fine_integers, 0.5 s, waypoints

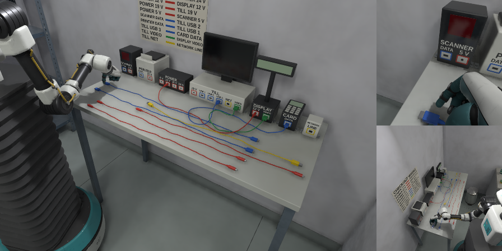R 502 -223 31, 17 47 -87, 94 -35 0, 17, tips 15 24 125, 15 69 125, 6 43 74, -10 40 66, -22 39 60. Base. Camera -706 -919 695, 79 15 -59, 21 -98 3
50154,-22254,3050,-22835,-15847,-6100,1711,1524,2422,12460,1519,6923,12507,644,4344,7438,-1007,4023,6614,-2159,3899,5977,0,0,0

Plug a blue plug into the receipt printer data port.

50499,-21798,1260,-22831,-15843,-6095,677,1542,3246,12464,1525,6348,12514,661,4345,7356,-1010,4025,6615,-2132,3881,5970,5,-8,1
